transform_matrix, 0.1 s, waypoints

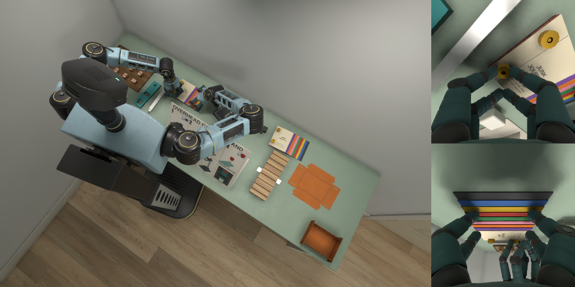R 454 -74 790, 13 56 -82, -98 21 0, 69, tips 18 -42 131, 19 43 131, -19 44 131, -19 -44 131. L 435 52 795, -7 -5 -100, 62 -79 -1, 15, tips 19 16 130, 19 -15 131, -19 -5 127, -19 6 127. Base. Camera -109 -419 2009, 27 12 -95, 35 -94 -2
right matrix: -0.172 -0.977 0.126 0.454 -0.798 0.213 0.564 -0.074 -0.577 -0.004 -0.816 0.790; gripper: 0.069; thumb: 0.018 -0.042 0.131; index: 0.019 0.043 0.131; middle: -0.019 0.044 0.131; ring: -0.019 -0.044 0.131
left matrix: 0.782 0.619 -0.070 0.435 0.617 -0.785 -0.048 0.052 -0.085 -0.005 -0.996 0.795; gripper: 0.015; thumb: 0.019 0.016 0.130; index: 0.019 -0.015 0.131; middle: -0.019 -0.005 0.127; ring: -0.019 0.006 0.127
base: 0.000 0.000 0.000

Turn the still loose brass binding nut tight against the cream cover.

right matrix: -0.177 -0.976 0.127 0.453 -0.802 0.217 0.556 -0.074 -0.570 -0.003 -0.821 0.784; gripper: 0.073; thumb: 0.019 -0.045 0.132; index: 0.019 0.045 0.131; middle: -0.019 0.045 0.131
left matrix: 0.975 -0.205 -0.090 0.431 -0.204 -0.979 0.017 0.067 -0.092 0.002 -0.996 0.795; gripper: 0.000; thumb: 0.019 0.003 0.126; index: 0.019 0.005 0.122; middle: -0.019 0.004 0.123; ring: -0.019 -0.003 0.123
